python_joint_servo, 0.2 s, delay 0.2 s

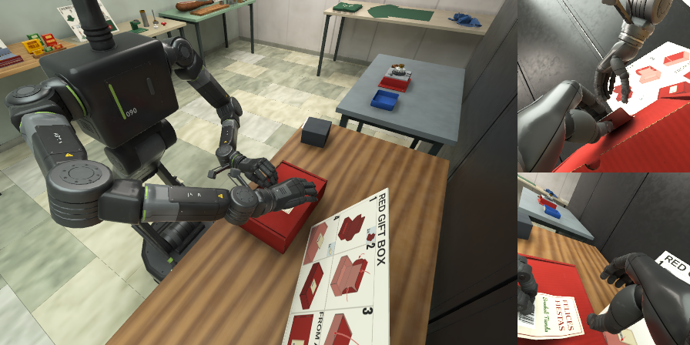R joints 88 19 -113 68 7 13 93, 601 65 152, 15 50 -85, 50 70 50, 60, tips 15 10 124, 21 84 125, 4 84 125, -12 85 122, -27 87 109. L joints 17 31 -56 107 -72 -49 98, 497 84 111, 88 -12 -47, -46 7 -88, 0, tips 15 -42 124, 21 -54 126, 5 -53 125, -12 -51 121, -28 -51 109. Torso joints 325. Base. Camera 754 -369 712, -39 59 -71, 84 54 -1
right.servo_j([1.536, 0.327, -1.965, 1.189, 0.120, 0.227, 1.626])
right.gripper.move(0.060)
right.move_thumb(0.015, 0.010, 0.124)
right.move_index(0.021, 0.084, 0.125)
right.move_middle(0.004, 0.084, 0.125)
right.move_ring(-0.012, 0.085, 0.122)
right.move_little(-0.027, 0.087, 0.109)
left.servo_j([0.291, 0.537, -0.979, 1.874, -1.265, -0.854, 1.705])
left.gripper.move(0.000)
left.move_thumb(0.015, -0.042, 0.124)
left.move_index(0.021, -0.054, 0.126)
left.move_middle(0.005, -0.053, 0.125)
left.move_ring(-0.012, -0.051, 0.121)
left.move_little(-0.028, -0.051, 0.109)
torso.move(0.325)
base.move(0.000, 0.000, 0.000)

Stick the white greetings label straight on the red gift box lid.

right.move_little(-0.028, 0.087, 0.109)
left.servo_j([0.289, 0.541, -0.978, 1.878, -1.262, -0.853, 1.703])
left.move_thumb(0.015, -0.051, 0.121)
left.move_index(0.021, -0.049, 0.124)
left.move_middle(0.005, -0.050, 0.123)
